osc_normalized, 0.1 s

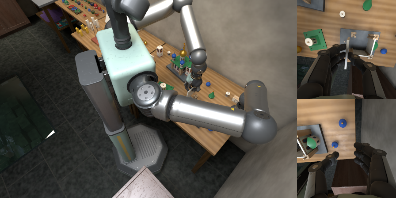R 524 -322 971, 0 0 -100, 36 -93 0, 39, tips 0 -29 145, 23 27 147, 0 28 147, -23 28 146. L 418 -49 1017, 9 14 -99, 39 -92 -10, 0, tips 0 10 145, 23 -8 147, 0 -8 146, -23 -7 147. Base. Camera -33 -574 1865, 16 54 -82, 93 -36 -5

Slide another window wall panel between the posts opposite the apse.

[0.000, 0.000, 0.000, 0.000, 0.000, 0.000, 0.37, 0.000, 0.000, 0.000, 0.000, 0.000, 0.000, 0.000, 0.000, 0.000, 0.000, 0.000, 0.000, 0.004, -0.001, -0.019, 0.000, 0.000, 0.000, 1.00, 0.000, 0.000, 0.000, 0.000, 0.000, 0.000, 0.000, 0.000, 0.000, 0.000, 0.000, 0.000, 0.000, 0.000, 0.000]
